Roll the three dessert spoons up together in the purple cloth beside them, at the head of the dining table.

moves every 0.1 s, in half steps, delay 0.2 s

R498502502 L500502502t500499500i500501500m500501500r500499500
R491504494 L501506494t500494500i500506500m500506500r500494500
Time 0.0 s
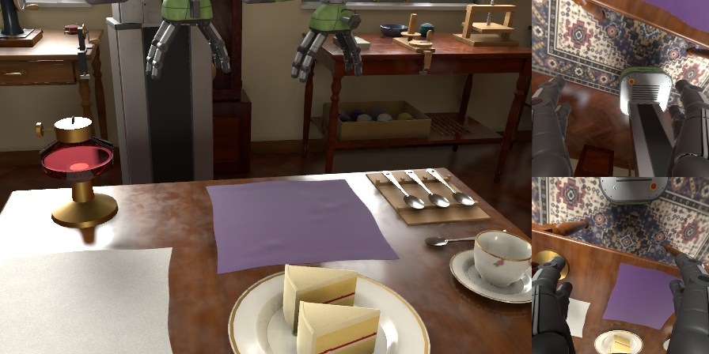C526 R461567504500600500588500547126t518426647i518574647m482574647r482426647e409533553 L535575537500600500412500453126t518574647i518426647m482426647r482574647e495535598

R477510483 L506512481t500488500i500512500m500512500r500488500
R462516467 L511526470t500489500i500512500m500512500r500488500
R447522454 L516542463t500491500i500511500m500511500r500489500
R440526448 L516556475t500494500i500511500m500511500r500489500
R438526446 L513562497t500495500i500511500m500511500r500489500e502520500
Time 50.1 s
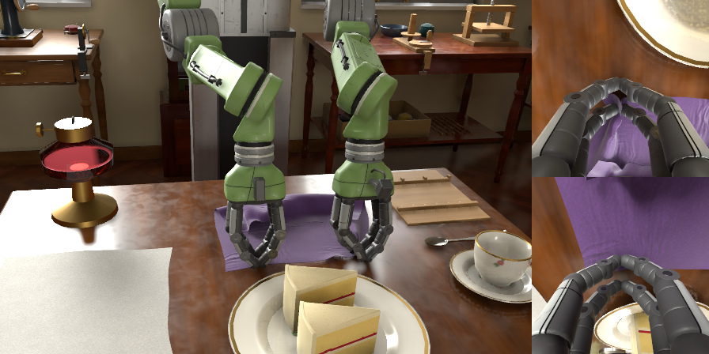C526 R498620417504598480598500518000t518496647i518507647m482507648r482496648e463551500 L541620424504598480402500482000t518504647i518494649m482491647r482507647e540542512

R499468516r500531480e495496513 L499470516
R497480512 L497478512e500498510
R499496506t500499500i500497499m500498499r500500499 Le500504502
L500500500
Rt500499499i500497499m500498499r500500498
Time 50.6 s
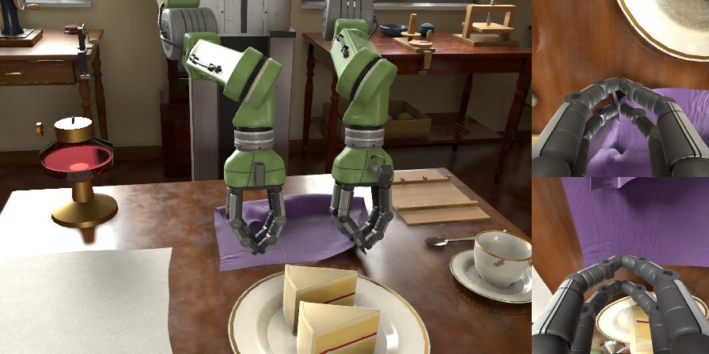C526 R497614420504598479598500518000t518497647i518507647m482506648r482496648e462551502 L540615426504598479402500482000t518504647i518494649m482492647r482507647e540543515

Rr500502498
R500500502t500503498i500495498m500495498r500504498
Rt500504498i500493497m500494497r500506497
Ri500493497m500493497r500507497
Rt500504498i500493497
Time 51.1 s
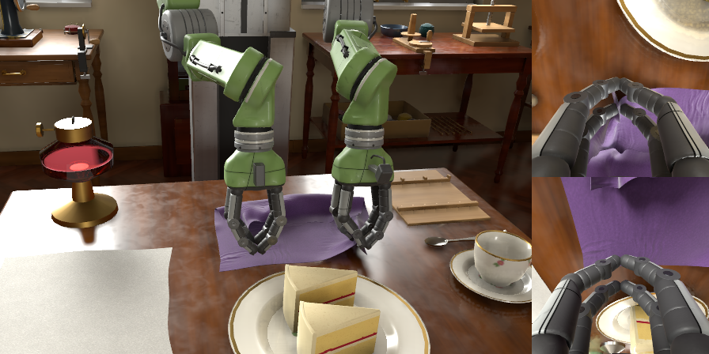C526 R497615419504598480598500518000t518494647i518507648m482506647r482493647e462551502 L540615426504598480402500482000t518504647i518494649m482492647r482507647e540543515

Ri500493497r500507497
hold
hold
hold
Rm500494497
Rr500506497
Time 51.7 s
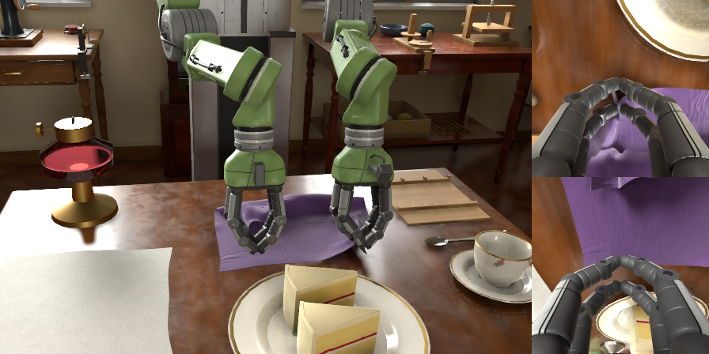C526 R497615419504598480598500518000t518494647i518507647m482506647r482494647e462551502 L540615426504598480402500482000t518504647i518494649m482492647r482507647e540543515

Ri500494497
Rm500495497
Rt500503498
hold
Rm500495498
Ri500495498r500505498
hold
hold
Rm500495498
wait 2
Rt500503498
Ri500496498m500496498r500504498
hold
R497500497t500498500i500501499m500501499r500499499
R493500492t500486501i500514501m500514501r500486501
R494498490t500476500i500524500m500524500r500476500
R494498490t500478500i500523500m500523500r500477500
R492498488t500487500i500515500m500515500
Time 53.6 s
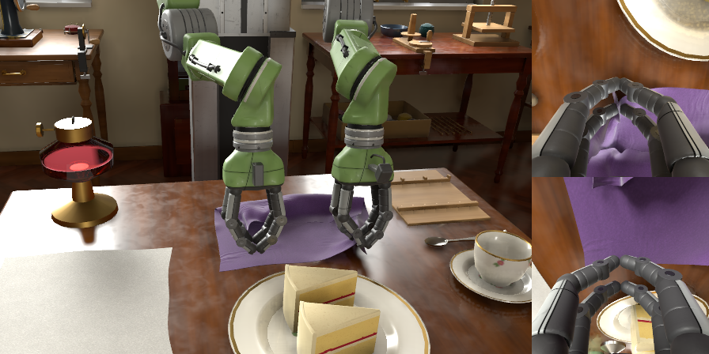C526 R497614418504598480598500518010t518486647i518512647m482512647r482488647e462551501 L540615426504598480402500482000t518504647i518494649m482492647r482507647e540543515

R492500490t500496500i500506500m500506500r500494500
R495500495m500501500
Rt500501500
R500500500i500499500r500501500
hold
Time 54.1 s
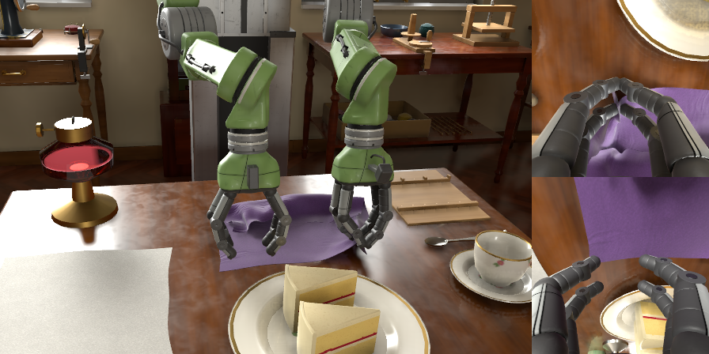C526 R495614416504598480598500518045t518469647i518530647m482530647r482469647e462550499 L540615426504598480402500482000t518504647i518494649m482492647r482507647e540543515

Rt500501500m500499500
Rt500501500i500499500r500501500
Rr500501500
Rm500499500
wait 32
R500516500
R498530498
R498530500
R500524502
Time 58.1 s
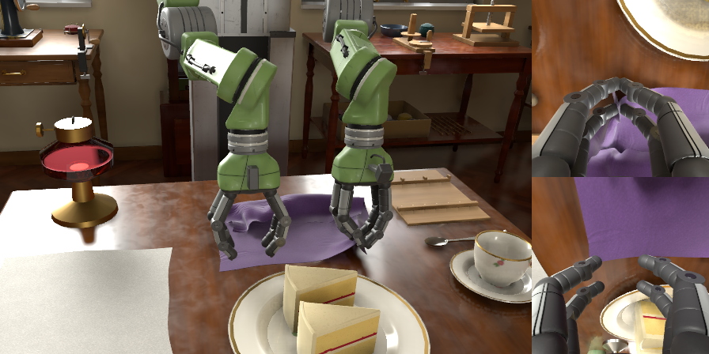C526 R495616415504598480598500518042t518471647i518529647m482529647r482470647e462550499 L540615426504598480402500482000t518504647i518494649m482492647r482507647e540543515

R500516502
R500510502
hold
hold
hold
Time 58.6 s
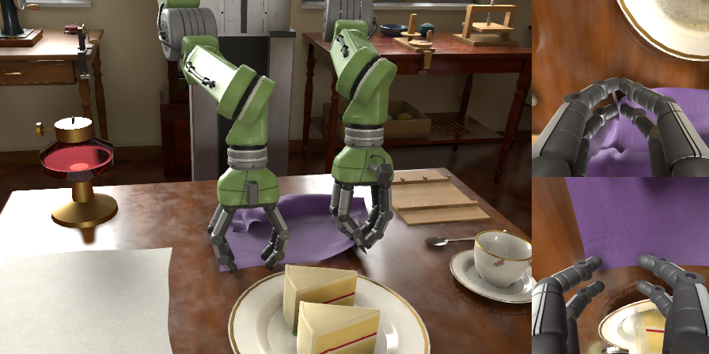C526 R495620415504598480598500518042t518471647i518529646m482529647r482470647e462550498 L540614426504598479402500482000t518504647i518494649m482492647r482507647e540543515

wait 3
R502504502t500505500i500495500m500495500r500505500
R503502503
R505502503t500505500m500495500r500505500
R507502504t500505500i500495500m500495500r500505500
R507502504t500505500i500495500m500495500r500505500
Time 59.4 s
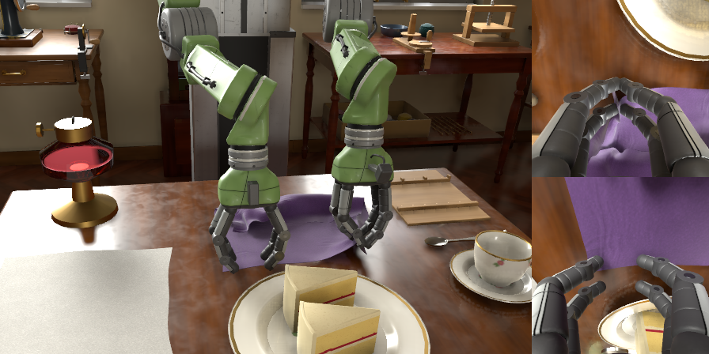C526 R496620415504598480598500518035t518475647i518526646m482525646r482474647e463550498 L540615426504598480402500482000t518504647i518494649m482492647r482507647e540543515

R507502504t500505500i500496500m500495500r500505500
R505502503t500505500i500496500m500495500r500505500
R505502503t500505500i500496500m500495500r500505500
R507502504t500505500i500496500m500495500r500505500
R507502504t500505500i500496500m500495500r500505500
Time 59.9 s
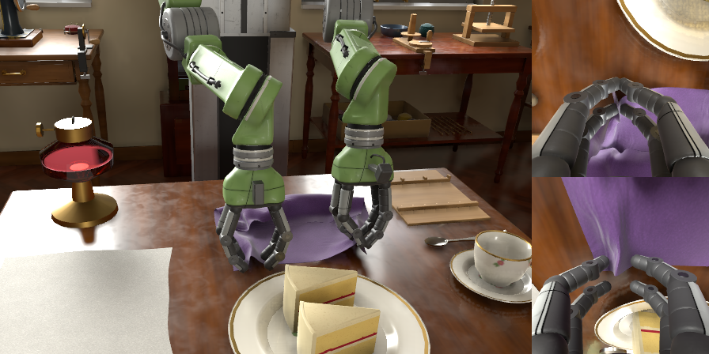C526 R498620415504598480598500518022t518481646i518519646m482519647r482481647e463550498 L540615426504598480402500482000t518504647i518494649m482492647r482507647e540543515

R505502503t500505500i500496500m500495500r500505500
R505502503t500505500i500496500m500495500r500505500
R506502501t500505500i500496500m500495500r500506500
R506502501t500505500i500496500m500495500r500506500
Rt500504500i500496500m500495500r500506500
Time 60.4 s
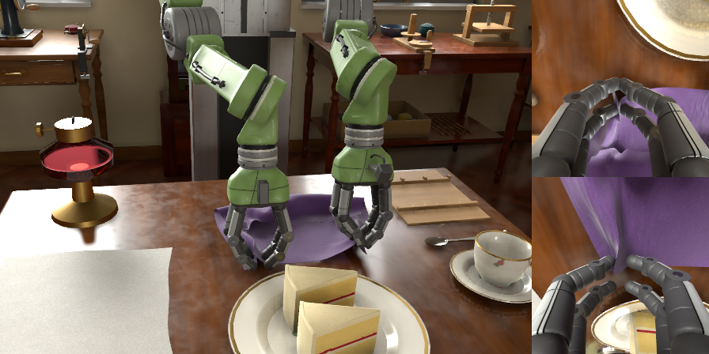C526 R499620416504598480598500518009t518489646i518514646m482512647r482488647e464549498 L540615426504598480402500482000t518504647i518494649m482492647r482507647e540543515

Rt500505500i500496500m500495500r500506500
Rt500505500i500495500m500495500r500506500
Rt500505500i500495500m500494500r500507500
Rt500506500i500494500m500493499r500506499
Rt500507497i500491496m500490495r500510495
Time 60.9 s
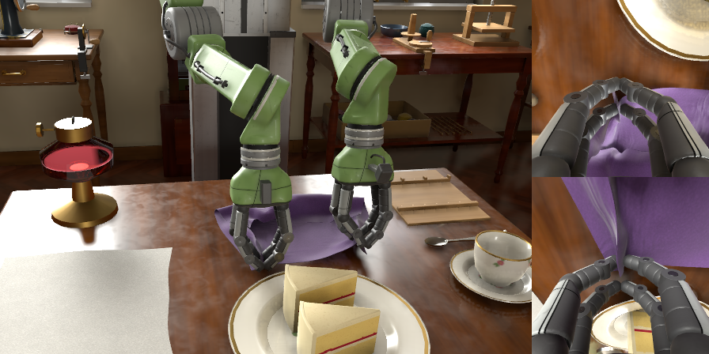C526 R500620416504598480598500518001t518494647i518511647m482507648r482494648e464549498 L540615426504598480402500482000t518504647i518494649m482492647r482507647e540543515

R500506502t500515492i500479490m500479489r500522488
Rt500522487i500469482m500469481r500531480
Rt500523487i500468482m500468481r500532480
Rr500532480
hold
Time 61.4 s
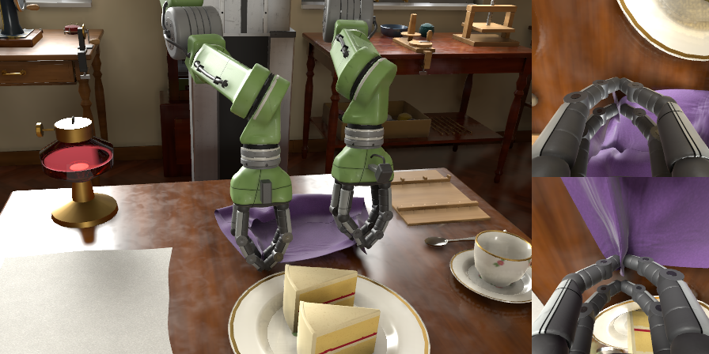C526 R500620416504598480598500518000t518495647i518511647m482505648r482495648e465549498 L540615426504598480402500482000t518504647i518494649m482492647r482507647e540543515

R499500504
R499496506
R498482510
R497468514
R497474512
R499488506
hold
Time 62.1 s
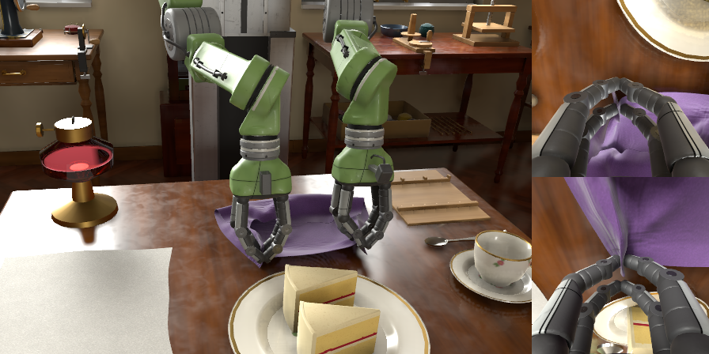C526 R500615418504598480598500518000t518495647i518511647m482505648r482496648e463550501 L540615426504598480402500482000t518504647i518494649m482492647r482507647e540543515

hold
hold
hold
hold
hold
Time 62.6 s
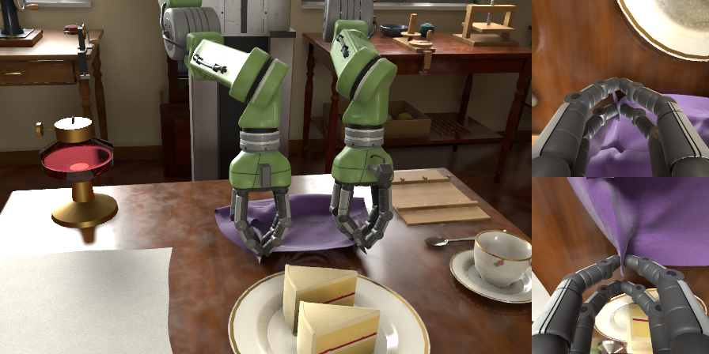C526 R500614418504598480598500518000t518495647i518511647m482505648r482496648e463550500 L540615426504598480402500482000t518504647i518494649m482492647r482507647e540543515

hold
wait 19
R497478516496500499500 L497478516496500499500
R496456530492500498500 L495456532492500498500
R491450549490500498500 L491448551490500498500
R488452563490500500500 L488452563490500498500
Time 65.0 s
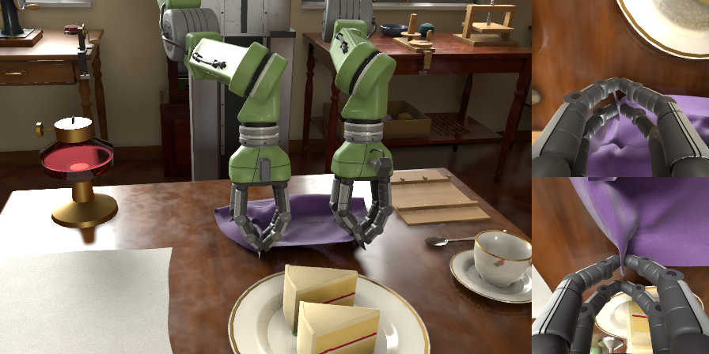C526 R499610420505597477598499518000t518495647i518511647m482505648r482496648e462552505 L540610428504597477402500482000t518504647i518494649m482492647r482507647e540544521

R487464571492500500500e473510566 L487462571492500498500e499506541
R489476571492500498500e486504536 L488476573492500498500e501514580
R487492571492500498500 L488492575490500500500
R486506575490500498500 L486506575492500498500
R486514573490500498500 L486512573492500498500
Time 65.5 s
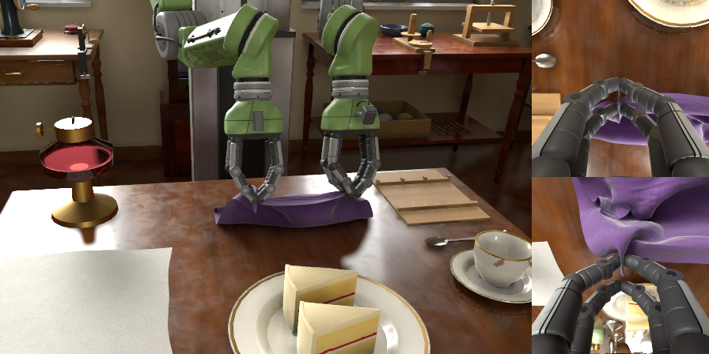C526 R496601438506595469598500518000t518495647i518511647m482505648r482496648e454556523 L537601447506595468402500482000t518504647i518494649m482492647r482507647e540548543

R487522569492500498500 L486522573490500498500
R488530565492500498500 L488532565490500498500
R489538559490500498500 L490538557492500498500
R492538547490500498500 L492540547492500498500
R494536536492500500500 L494536538492500498500
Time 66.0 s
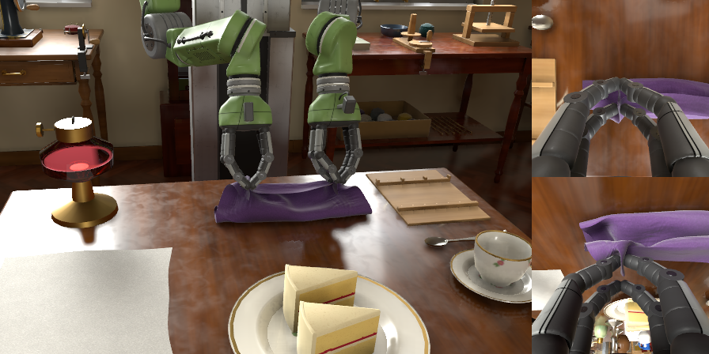C526 R493607456508591460598499518000t518495647i518511647m482505648r482496648e443559542 L533607464507591460402500482000t518504647i518494649m482492647r482506647e542550565

R494528525492500498500 L496528526490500498500
R497520516492500498500 L498520518492500498500
R498510508494500499500 L498510508494500501500
hold
R500502502 L500502500
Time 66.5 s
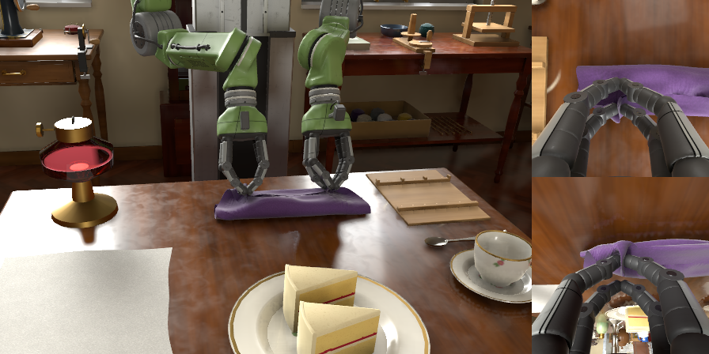C526 R492612462508588454598500518000t518495647i518511647m482505648r482496648e436560549 L532613470508588454402500482000t518504647i518494649m482492647r482506647e545551574

hold
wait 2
R498504500
L498502500
hold
L500502500
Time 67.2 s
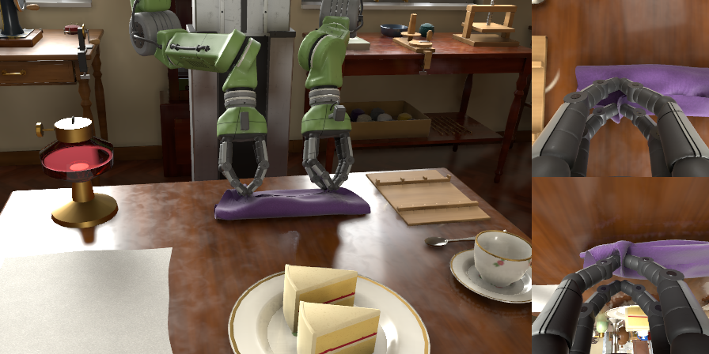C526 R492613462508588454598500518000t518495647i518511647m482505648r482496648e436560549 L532613470508588453402500482000t518504647i518494649m482492647r482506647e545551574

hold
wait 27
R499500504t500521489i500470484m500471483r500530482 L499500504t500481489i500530482m500528484r500473484
R498498508t500508494i500483491m500486491r500515490 L499498506t500500497i500509493m500508494r500494494
R498492508506500501500t500491498i500502497m500507497r500493497 L499492506t500527500i500476499m500478500r500524500
R499486504510500502500t500483499i500512499m500517499r500482499 L499486506500502498500t500539500i500460499m500463500r500539500
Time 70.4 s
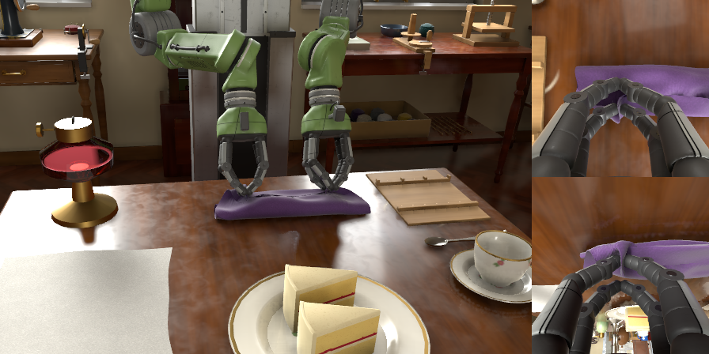C526 R492612462509588454598500518000t518495647i518511647m482505648r482495648e436560549 L532613470508588454402500482000t518504647i518494649m482492647r482507647e545551574

R499478504512500503500t500482500i500515500m500517500 L498480508503512497500t500535500i500460500m500460500r500540500
R498472508514500503500 L498474508507522495500t500521499i500475499m500476499r500525499
R495466511514500503500t500496500i500505500 L496466507511536494500r500509499
R491462514514500501500i500501500 L491462504514546491500
R480466516512500503500 L480470496515550489500
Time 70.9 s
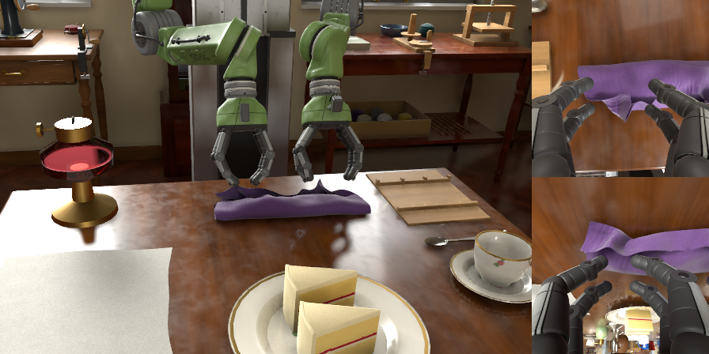C526 R491607464507593463598500518031t518476646i518523646m482522646r482479647e439558546 L532607472505589456400503494072t518544647i518456647m482455647r482545646e544549575

R471472518512500503500 L471480483515550489500
R463484519514500503500 L466494476516550491500
R459492518514500503500 L463504473516552491500
R457500519514500503500 L463510472514552491500
R457500519514500503500 L465512472514550491500
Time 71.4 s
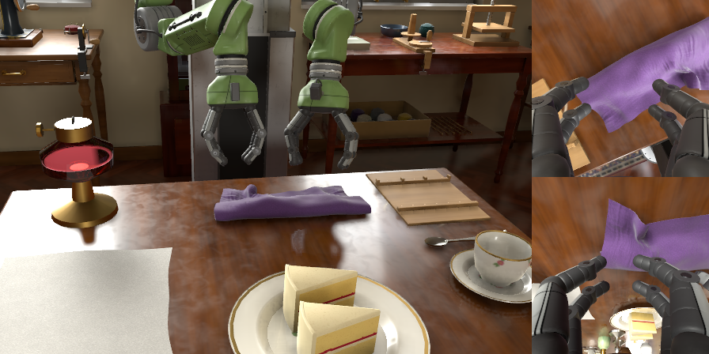C526 R484599469505596474598500518031t518476646i518523646m482523646r482477647e439556548 L525601469496595469409510541076t518546647i518454647m482454646r482546647e542548562

R457500517514500503500 L467514474515550489500
R459502518512500503500 L469518475515550489500
R464500517512500503500 L474524480514550491500
R468500514513502505500 L482530488514550491500
R475502511513502505500 L491528494514550491500
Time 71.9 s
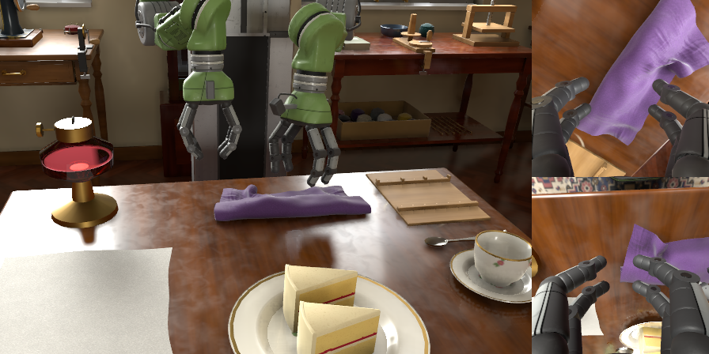C526 R473599474504599486598499518031t518476646i518523646m482523646r482477647e439554551 L516605462494599485440509579076t518546647i518454647m482454646r482546647e537548544

R479502510514500503500 L497524497514548491500
R486502509514500503500 L498518500512540492500
R491500504512500503500 L500512500507528495500
R495500503 L500506502503516497500
hold
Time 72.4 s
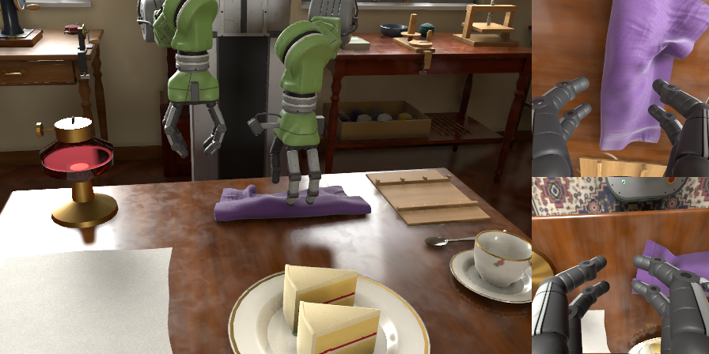C526 R467599476501600498598500518031t518476646i518523646m482523646r482477647e441552548 L514611460499600499478501598076t518546647i518454647m482454646r482546647e534547535

L500500502500500500500
Re500490498 Le500508498
L502502500
hold
hold
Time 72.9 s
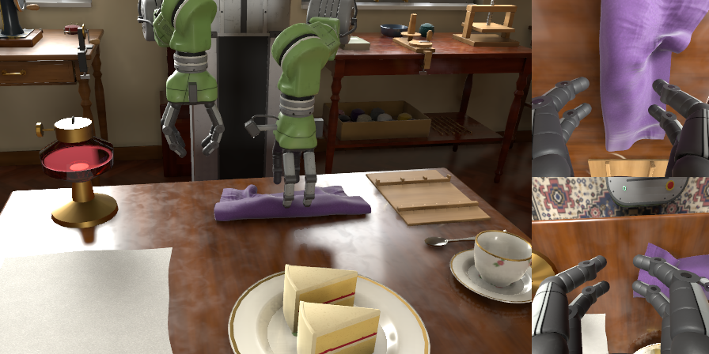C526 R466598477500600500598500517031t518476646i518523646m482523646r482477647e441551548 L514612460500600500483500598076t518546647i518454647m482454646r482546647e534548535

L499522504t500497500i500503500m500503500r500497500
L499542506t500495500i500505500m500505500r500495500
L499542504m500505500r500495500
L500532502t500496500i500505500m500505500r500495500
L502522502t500495500i500505500m500505500r500495500
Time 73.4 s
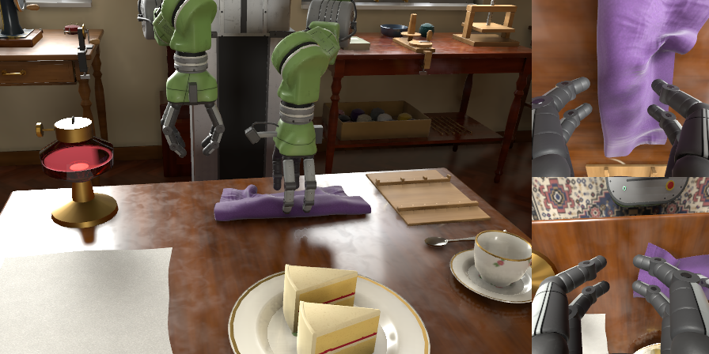C526 R466598477500600500598500518031t518476646i518523646m482523646r482477647e441551548 L514617461500600501482499598069t518543647i518457647m482457646r482543647e534550535

L502512502t500495500i500505500m500505500r500495500
Lt500495500i500505500m500505500r500495500
Lt500495500i500505500m500505500r500495500
Lt500495500i500505500m500505500r500495500
L500502500t500495500i500505500m500505500r500495500
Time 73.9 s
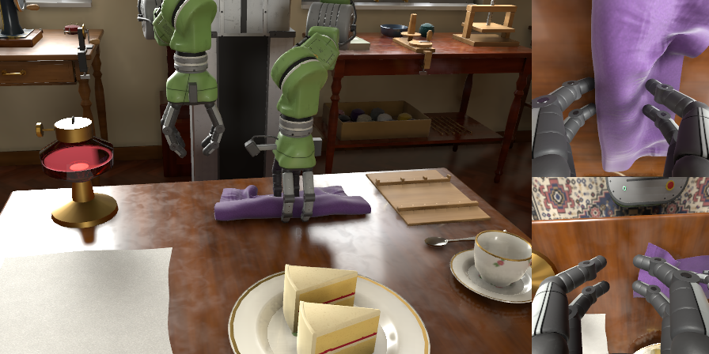C526 R466598477500600500598500518031t518476646i518523646m482523646r482477647e441551548 L514621461500600500482500598056t518536647i518464647m482463646r482537647e534550535

Lt500494500i500505500m500505500r500495500
Lt500494500i500505500m500505500r500495500
Lt500494500i500505500m500505500r500495500
Lt500494500i500505500m500505500r500495500
Lt500494500i500505500m500505500r500495500
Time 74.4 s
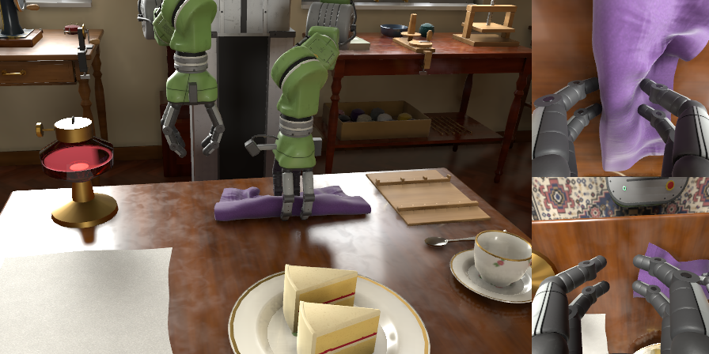C526 R466598477500600500598500518031t518476646i518523646m482523646r482477647e441551548 L514621461500600500482500598043t518529647i518470647m482470647r482530647e534550535

Lt500493499i500505500m500505500r500495500
Lt500493500i500506500m500505500r500495500
Lt500494500i500506500m500505500r500495500
Lt500495500i500506500m500505500r500495500
Lt500494500i500506500m500505500r500495500
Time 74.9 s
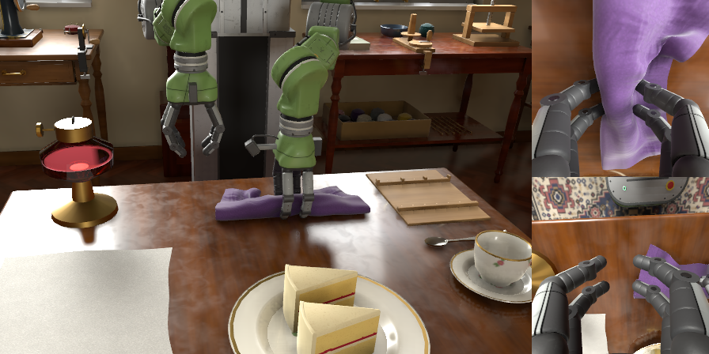C526 R466598476500600500598500518031t518476646i518523646m482523646r482477647e441551548 L514621461500600500482500598028t518521647i518477647m482476647r482523647e534550535

L500502502t500493500i500507500m500505500r500495500
Lt500493499i500507499m500505500r500494500
Lt500493499i500507499m500506500r500494500
Lt500493499i500508499m500506500r500494500
Lt500498499m500507499r500493499
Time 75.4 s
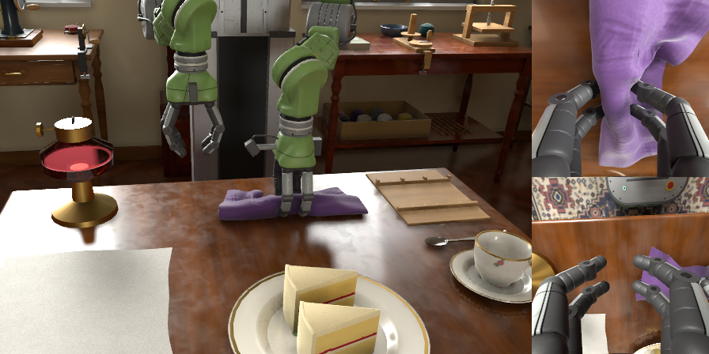C526 R466598477500600500598500518031t518476646i518523646m482523646r482477647e441551548 L514621461500600500482500598016t518515647i518482648m482480647r482518647e534550535

Li500503499m500507499r500493499
Lm500507499r500492499
Lm500508499r500497499
Lt500491497i500515495m500512495r500487495
Lt500484493i500525489m500523489r500477489
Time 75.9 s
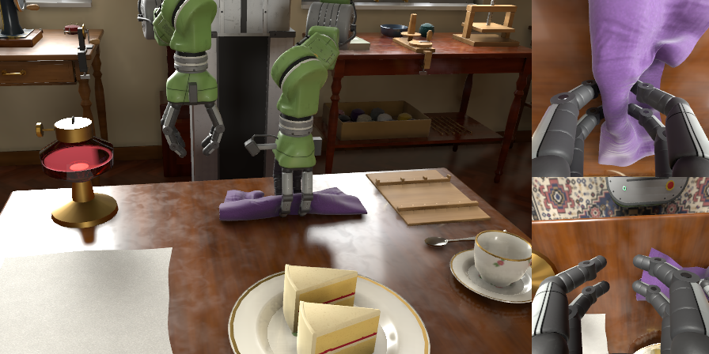C526 R466598477500600500598500518031t518476646i518523646m482523646r482477647e441551548 L514621461500600500482500598016t518514647i518482648m482483648r482515648e534550535

L500502502498500500500t500478489i500533483m500531483r500468483
L502494502490500500500
L502484500480500498500
L500470498466500495500i500531484
L499458494455500492500m500529485
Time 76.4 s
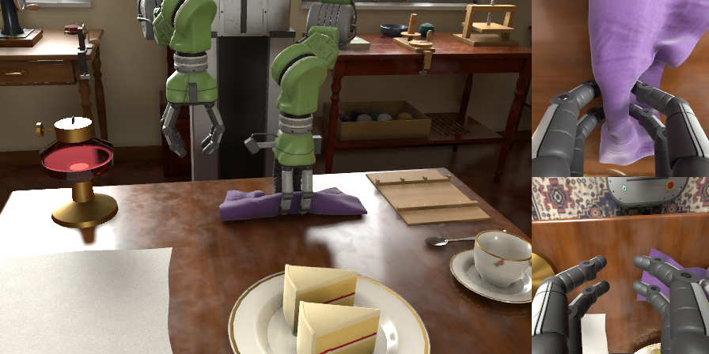C526 R466599476500600500598500518031t518476646i518523646m482523646r482477647e441551548 L514619461501600493482507598014t518514647i518484647m482484647r482515648e535551539

L503448484449500491500
L506442475447500490500
L507450469447500490500
L507462469449500491500
L506474475449500491500
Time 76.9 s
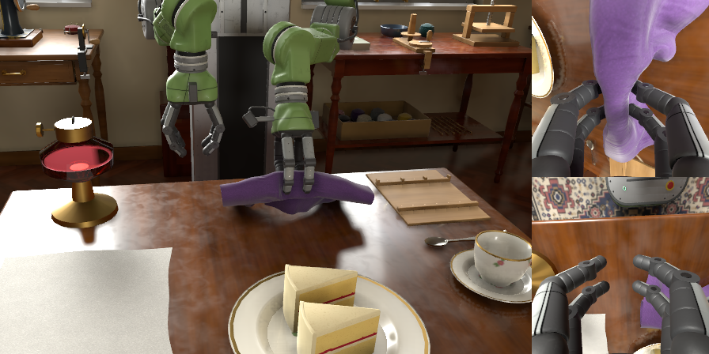C526 R466598477500600500598500518031t518476646i518523646m482523646r482477647e441551548 L515605454509586450485551585014t518515647i518485647m482485647r482515648e540555556

L504482482451500491500i500530485
L500490492468500495500
L500496498488500497500
L500500500496500499500
hold
